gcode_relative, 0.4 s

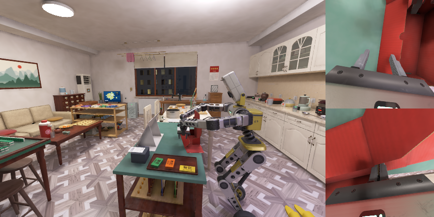R 483 -107 797, -34 -7 -94, 19 -98 1, 3. L 538 94 834, 9 -46 -89, -98 -18 -1, 58. Base. Camera 415 1352 1353, 24 -95 -18, -97 -24 -1

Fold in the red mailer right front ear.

T1 G91 G1 X0.0 Y0.0 Z0.0 A0.0 B0.0 C0.0 S4.0
T2 G91 G1 X-9.5 Y-0.8 Z26.9 A0.0 B0.0 C0.0 S58.3
